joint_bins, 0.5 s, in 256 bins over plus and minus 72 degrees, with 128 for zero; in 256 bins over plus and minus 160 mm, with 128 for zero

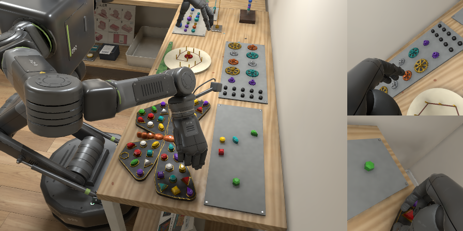R joints 114 44 -117 104 -115 90 -60, 540 -294 835, -1 0 -100, 51 -86 0, 11, tips 15 29 124, 15 65 126, 6 43 74, -10 40 66, -21 39 59. L joints 85 60 -53 130 66 -98 60, 449 231 961, 0 0 -100, -100 0 0, 96, tips 15 12 123, 21 -106 124, 4 -106 125, -13 -107 122, -28 -104 102. Torso joints 191. Base. Camera 583 -776 1467, -15 71 -69, 98 20 0

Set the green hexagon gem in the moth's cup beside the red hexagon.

118 110 132 80 131 113 101 29 128 128 128 128 128 128 128 128 128 128 128 128 128 128 128 128 128 128 128 128 128 128 255 128 128 128 128 128 128 128 128 128 128 128 128 128 128 128 128 128 128 128
